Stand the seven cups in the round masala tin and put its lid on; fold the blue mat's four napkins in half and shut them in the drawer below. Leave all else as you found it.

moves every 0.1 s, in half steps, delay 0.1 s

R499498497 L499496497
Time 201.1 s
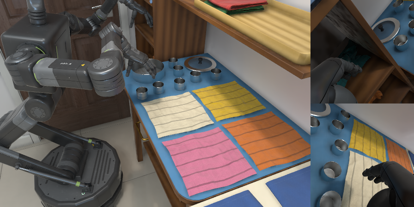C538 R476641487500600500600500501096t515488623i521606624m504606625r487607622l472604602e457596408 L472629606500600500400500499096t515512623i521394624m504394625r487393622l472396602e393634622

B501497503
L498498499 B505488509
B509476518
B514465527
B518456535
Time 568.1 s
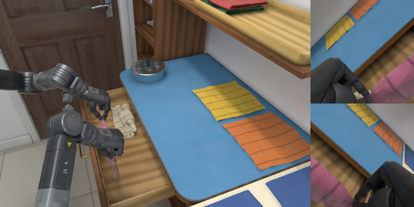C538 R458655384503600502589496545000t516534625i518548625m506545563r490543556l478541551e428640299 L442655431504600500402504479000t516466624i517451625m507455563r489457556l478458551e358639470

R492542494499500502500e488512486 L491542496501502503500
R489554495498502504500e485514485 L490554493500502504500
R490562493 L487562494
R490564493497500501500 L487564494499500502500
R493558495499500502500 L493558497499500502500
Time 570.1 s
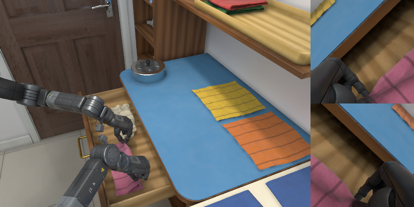C538 R478695389500600500589500545000t516534625i518548625m506545563r490543556l478541551e424646306 L461695437500600500402500480000t516465624i517451625m507455563r489457556l478458551e362647459

R523518508502500496500 L523520508502500496500
R519516506502500494500 L517516505502500494500
R511512505502500494500 L511510505
R506508501 L507506503500500496500
R503502499 L504502502
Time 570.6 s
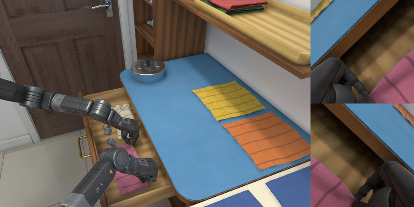C538 R483700392503600501589497545000t516534625i518548625m506545563r490543556l478541551e424646310 L466700440503600501402503480000t516465624i517451625m507455563r489457556l478458551e365648456

hold
R500498500 L499498497
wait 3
Rt499507498i499498499m500500502r500499502l500500501 Lt500495498i500501499m500501503r500500502l500501501
Rt499497499i497511501m500499507r501497504l501497503 Lt500504499i499489501m500501506r500502506l501503503
Rt499491500i497520501m500499507r500498508l501498505 L498496499t499510500i498481501m500503509r500502505l501502507
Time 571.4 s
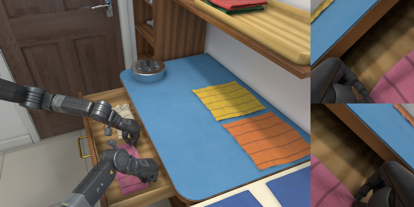C538 R484701392503600501589497545000t515535625i518549625m506545564r490542557l478541552e424646310 L467701440504600501402504480000t515465624i517450625m507456564r490458557l478459552e365648456

Rt500489500i498521500m500500506r500499507 Lt499511501i498481501m500500506r500502507
Ri499513500m500501504l500500503 Lm500500503l500500504
Rm500500502r500500502 Lt500503500m500500502
Rt500499500m500500502r500500502l500500502 Li500499500m500500502r500500502l500500502
Rm500500502 Lm500500502
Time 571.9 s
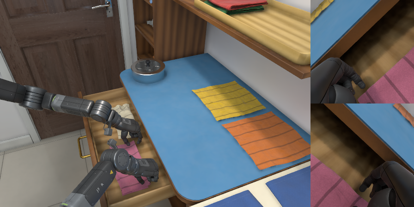C538 R484701392503600501589497545018t515524624i515570625m506544572r490540565l478539557e424646310 L466701440504600501402504480017t515475624i515430626m507457573r490460565l478461559e365648456

Rm500500502r500500501l501500502
hold
R498496499
hold
R498496499 L498496499
R496494498 L496494498
R494488498 L494488498
R493482497 L493482497e501492509
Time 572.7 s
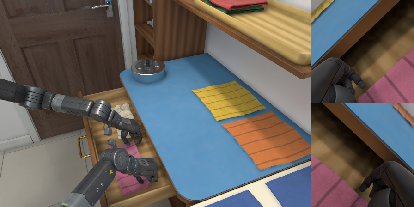C538 R483700392503600501589497545018t515524624i515570625m506544574r490540566l479539559e424646309 L466700440504600501402504480017t515476624i515430626m507457574r490460566l478461560e364648456

R490474498 L491474496
R488472497 L489470495
R485474494503500497500 L487472494501500498500
R482478492504500495500 L482478492502500496500
R472486488507498490500 L472486488503500488500
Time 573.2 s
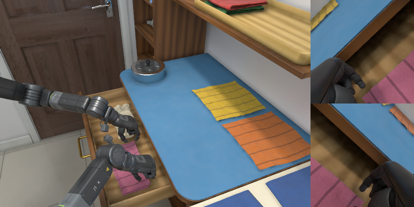C538 R480694391505600502589495545018t515524624i515570625m506544574r490540566l479539559e423646305 L464694439505600501402505480017t515476624i515430626m507457574r490460566l478461560e362647459

R463492489509498484500 L464494487503502482500
R458498486510498481500 L461496485504502480500
R458500486510498481500 L461498485505500478500
R459502485510498481500e470522459 L459500485505502478500
R461500485510498481500 L461500485505502478500
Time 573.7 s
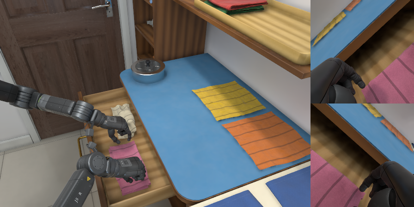C538 R471693388520597511586477545018t515524624i515570625m506544574r490540566l479539559e415653294 L455693435522597505404522481017t515476624i515430626m507457574r490460566l478461560e347653461

R468498488509498484500 L468498488503500482500
R477498492507498490500 L478498491503500488500
R489500495 L489500495
R496500498501500498500 L497500497
hold
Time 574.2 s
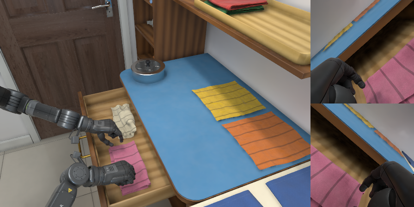C538 R465693386530594517583466545018t515524624i515570625m506544574r490540566l479539559e411656290 L449693433533594507407534483017t515476624i515430626m507457574r490460566l478461560e339655460

hold
L498498499
hold
R500500500 L498500499499500497500
R500506500 L500506500
R502514501501500498500 L502514501e499498502
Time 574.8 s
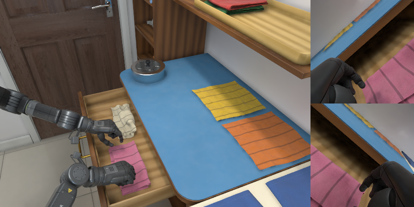C538 R466694386530594517583465545018t515524624i515570625m506544574r490540566l479539559e410656290 L449693433534594506408534483017t515476624i515430626m507457574r490460566l478461560e338656460

R502520501 L504518502501502498500
R502522501 L504522502502502496500
R502520501501500498500 L502520501
R503516499 L500516500499500497500
R501510498503500497500 L500510500500500496500
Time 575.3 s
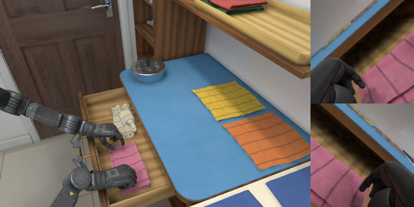C538 R466699386532593517582464544018t515524624i515570625m506544574r490540566l479539559e408657291 L450699433536593506408536484017t515476624i515430626m507457574r490460566l478461560e338657459

R503508499 L502508501
R504504500501500498500 L504504502501500498500
R510502502 L510502502501500498500
R517502505501500498500 L517500505501500498500
R525500508 L525500508501500498500
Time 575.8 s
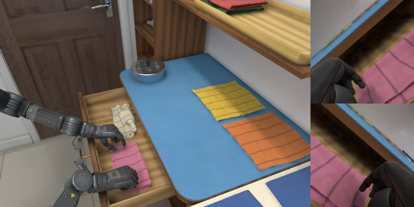C538 R469700387533593518581462544017t515525624i515570625m506544574r490540566l479539559e408658292 L452700434538592507409538484017t515475624i515430626m507457574r490460566l478461560e339657457

R528500510502500496500 L528500510
R528500510e513494514 L528500510500500496500
R528500510502500496500t500498500e513492514 L527500509t500501501
R529500508 L528500510502500496500
R528500510502500496500 L528500510
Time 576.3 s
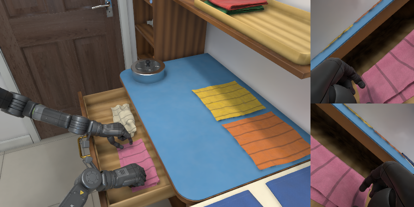C538 R476700390535592519580460544017t515525624i515570625m506544574r490540566l479539559e411656296 L460700437540591507410541484016t515475624i515430626m507457574r490460566l478461560e345657456

R528500510 L528500510502500496500
R528500510503500497500t500498501 L528500510t500503501
R529500508 L528500510502500496500
R529500508502500496500 L528500510t501503500
R527500507 L524502510
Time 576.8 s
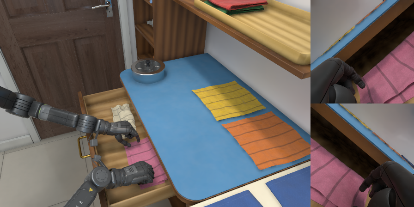C538 R484700393538590521579457543017t515525624i515570625m506544574r490540566l479539559e414655301 L468700440542590507411543484017t515475625i515430626m507457574r490460566l478461560e351656454

R521500507 L519502506499500497500
R512500503 L512500503t500503500
R504500502501500498500t499497500 L504500502501500498500
Lt499503500
Lt499502500
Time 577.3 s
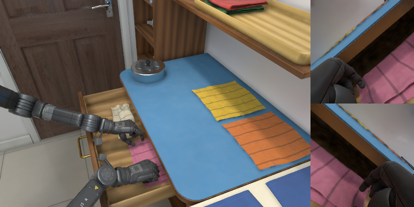C538 R488700394538590521579456543018t515524624i515570625m506544574r490540566l479539559e415654303 L471700441544590507412544484018t516476624i515430626m507457574r490460566l478461560e353656453

R499502497
R497498497t500491500i500506500 L498498499t499508500i500494500
R495494496t500483500i500511500 L494494498t499516500i500489500
R491484496t500476499i500516500 L489484495t499523500i500484500
R485472496t501473498i500515500 L483472495t500527499i500485500
R478460491t500478498e507492475 L480460491t500522498e486490522
R476448485t500496500e510490467 L476448485t500506499e485488524
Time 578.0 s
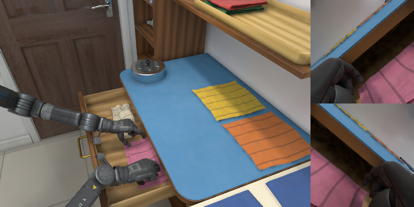C538 R485696393538590521579456543053t515498623i515588625m506544574r490540566l479539559e415654299 L469696440544590507412544484052t515502624i515413626m507457574r490460566l478461560e350655456

R474440480t500507501e509488465 L473440482t500494501e485490524
R471436477t500510501 L469436480t500490501e486490522
R475432476498500504500 L475432478498500504500t500493501e498484521
R483432473496502509500 L482432477498498510500
R497434472494502515500 L495434476497498516500
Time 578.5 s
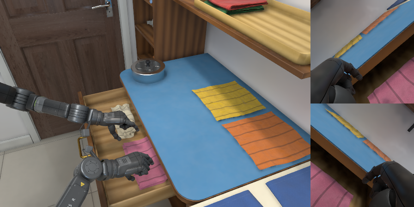C538 R479680387537591520580458543049t515502624i515590625m506544574r490540566l479539559e418649290 L462679435542590507411543484049t515498624i515410626m507457574r490460566l478461560e349651462

R507438473489502521500 L507436473496498524500
R514438473485502526500 L514438471495498528500
R515440476486502527500 L514440473495498528500
R511452479489502521500 L510452481496498524500
R506466485492500514500 L506464485497500518500
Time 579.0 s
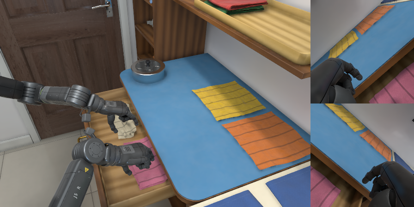C538 R480664380518598510587480544049t515503624i515590625m506544574r490540566l479539559e428638290 L463664428520598504404521480049t515497624i515410626m507457574r490460566l478461560e366644460

R501480492496500509500 L502478490498500510500
R500490496
hold
hold
hold
B503500500
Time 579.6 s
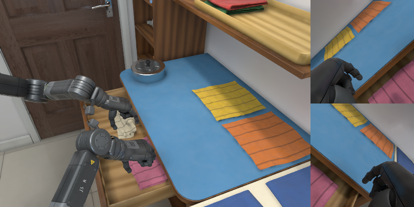C538 R481661378512599507588486545049t515503624i515590625m506544574r490540566l479539559e430636291 L464661426514599503403514480049t515497624i515410626m507457574r490460566l478461560e369642459

B510498500
B519497500
B529495500
B538494500
B546492500
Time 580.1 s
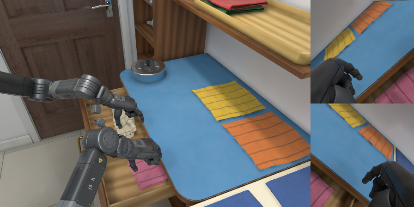C538 R490660380513599507588486545049t515503624i515590625m506544574r490540566l479539559e442636293 L473660428514599503403515480049t515497624i515410626m507457574r490460566l478461560e381642462

B551492500
B555491500
B558491500
B559490501
B559490501
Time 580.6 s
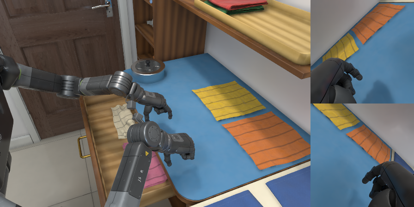C538 R520661385512599507588486545049t515503624i515590625m506544574r490540566l479539559e472636299 L503661434514599503403514480049t515497624i515410626m507457574r490460566l478461560e412642467

B556491500
B552492500
B547492500
L497498501 B539493500
B531495500
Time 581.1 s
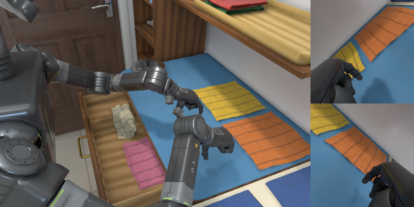C538 R549661391512599507588486545049t515503624i515590625m506544574r490540566l479539559e499636303 L532661439514599503403514480049t515497624i515410626m507457574r490460566l478461560e439642472

B521497500
B512498500
hold
hold
hold
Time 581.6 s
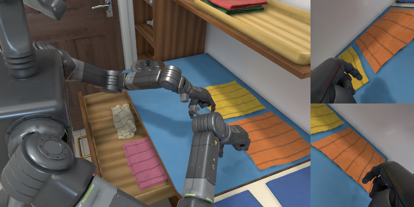C538 R557661392512599507588486545049t515503624i515590625m506544574r490540566l479539559e506636304 L540660440514599503403514480049t515497624i515410626m507457574r490460566l478461560e445642473

hold
hold
hold
hold
hold
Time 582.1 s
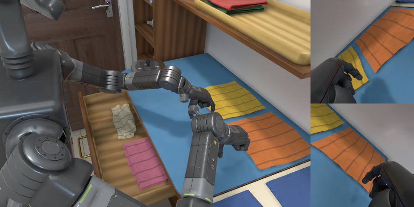C538 R557661392512599507588486545049t515503624i515590625m506544574r490540566l479539559e506636304 L540661440514599503403514480049t515497624i515410626m507457574r490460566l478461560e445642473

R498496499
hold
R503498499 L503498499
R512500498 L512500498
R525500498501500498500 L526500496501500498500
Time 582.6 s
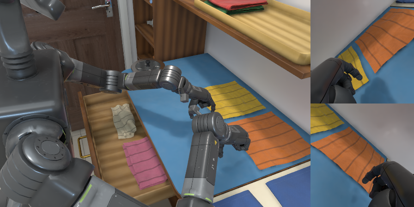C538 R558661392512599507588486545049t515503624i515590625m506544574r490540566l479539559e506636305 L541661440514599503403514480049t515497624i515410626m507457574r490460566l478461560e446642472

R540502498502500496500 L542502494502500496500
R552502496502500496500 L556502491
R561502494502500496500 L564502493500500496500
R563502494502500496500 L567502492501500494500
R563504494502500494500 L565504491
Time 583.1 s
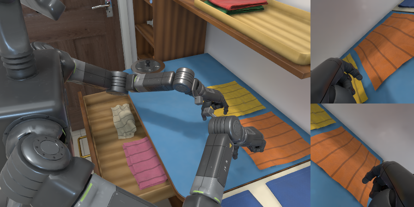C538 R573662391515599508588483545049t515503624i515590625m506544574r490540566l479539559e508634307 L556662438517598503404517480049t515497624i515410626m507457574r490460566l478461560e455639465

R561502496 L562504492502500496500
R559502495502502496500 L560502493502500494500
R549502497502502496500 L551502493
R534500497502500496500 L535502495500500496500
R519498497 L519498497
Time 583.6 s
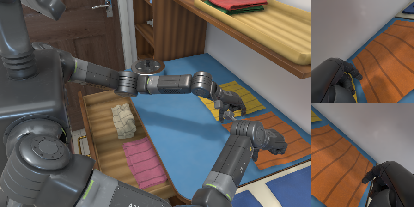C538 R588664390518598509588480544049t515503624i515590625m506544574r490540566l479539559e510631312 L571664436520598504404520480049t515497624i515410626m507457574r490460566l478461560e464634456

hold
hold
L497498501
hold
R499500502 L499500502
R503504503 L503504503
